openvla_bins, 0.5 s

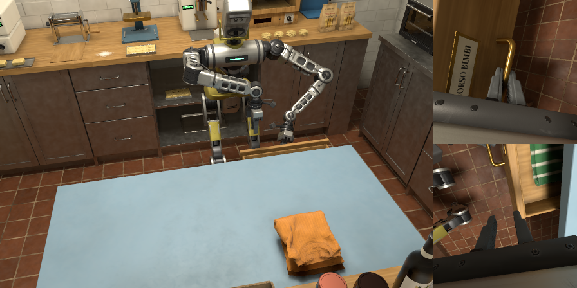R 185 -72 1794, 4 84 54, 18 53 -83, 30. L 334 55 1919, -25 96 -16, -12 13 98, 10. Base. Camera 1932, -2 -79 -62

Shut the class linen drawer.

128 128 128 128 128 128 70 134 147 103 128 128 128 11 128 128 128
